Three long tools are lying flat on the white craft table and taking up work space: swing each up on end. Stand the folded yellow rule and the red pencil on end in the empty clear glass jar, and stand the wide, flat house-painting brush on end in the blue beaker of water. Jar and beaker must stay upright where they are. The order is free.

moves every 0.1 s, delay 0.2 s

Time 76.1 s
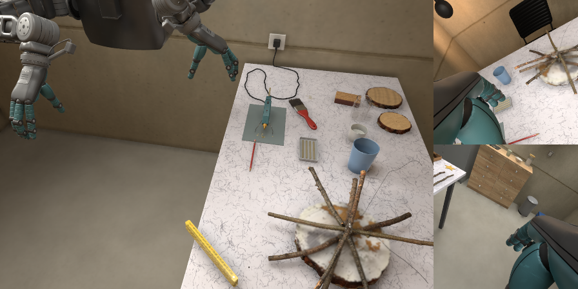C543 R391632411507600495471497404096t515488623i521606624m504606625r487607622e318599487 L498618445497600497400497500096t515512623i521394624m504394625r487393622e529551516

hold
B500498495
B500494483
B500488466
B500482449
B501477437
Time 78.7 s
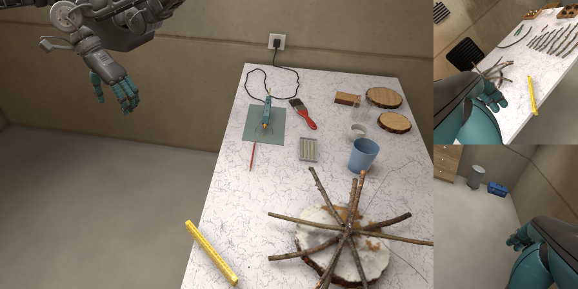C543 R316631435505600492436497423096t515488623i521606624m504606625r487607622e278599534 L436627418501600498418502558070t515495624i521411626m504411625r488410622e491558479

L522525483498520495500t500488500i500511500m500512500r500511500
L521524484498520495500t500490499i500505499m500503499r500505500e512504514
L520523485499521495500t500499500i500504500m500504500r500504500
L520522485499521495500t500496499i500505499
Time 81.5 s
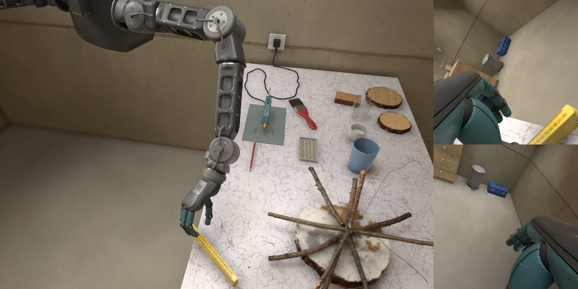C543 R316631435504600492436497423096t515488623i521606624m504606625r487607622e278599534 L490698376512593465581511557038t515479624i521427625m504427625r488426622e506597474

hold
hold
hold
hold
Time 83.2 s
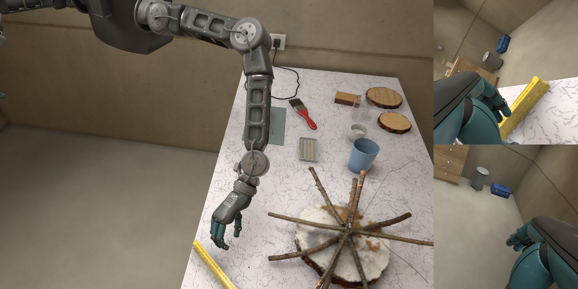C543 R336632431505600492436497423096t515488623i521606624m504606625r487607622e298599530 L510702370512593464581511557038t515479624i521427625m504427625r488426622e525603468

hold
hold
hold
hold
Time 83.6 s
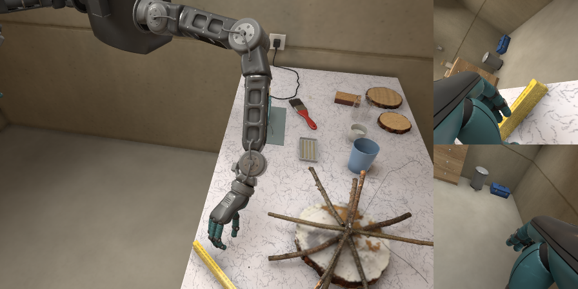C543 R334631432504600492436497423096t515488623i521606624m504606625r487607622e297599530 L509703370512593464581511557038t515479624i521427625m504427625r488426622e524603468

hold
hold
hold
L497492498
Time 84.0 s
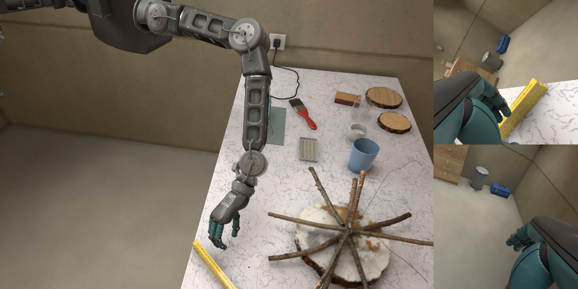C543 R334631432504600492436497423096t515488623i521606624m504606625r487607622e297599530 L508703370512593464581511557038t515479624i521427625m504427625r488426622e524603468

L495482495
L494470493
L492466491500501501500
L487471486499501502500
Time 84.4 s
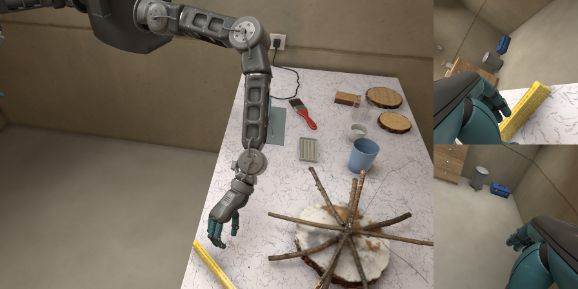C543 R334632432504600492436497423096t515488623i521606624m504606625r487607622e297599530 L507700370512593464581512557038t515479624i521427625m504427625r488426622e524601468

L481484481
L479503478499501501500
L482519478500501501500
L489530483
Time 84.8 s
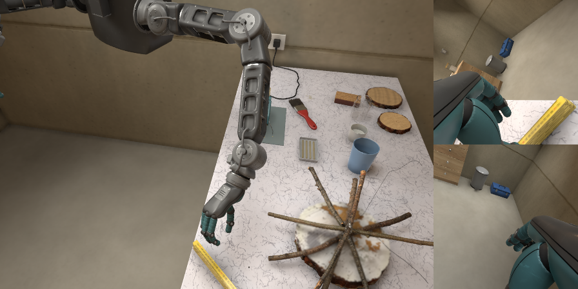C543 R335632432504600492436497423096t515488623i521606624m504606625r487607622e297599530 L502689364510592463582513556038t515479624i521427625m504427625r488426622e524598468

L496532489
L500526494499500500500
L501518496
L501509498
